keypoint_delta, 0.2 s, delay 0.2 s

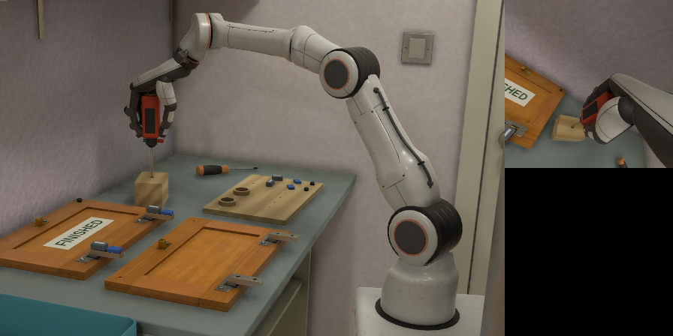R -245 394 1773, -3 100 -1, -94 -3 35, 35, tips 8 40 175, 31 93 178, 7 101 179, -18 90 173, -39 93 155. Camera 1391, 1 26 96, 100 -3 0

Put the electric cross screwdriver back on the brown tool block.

R500506499486500506514501495t506534489i498481494m499484495l500500500
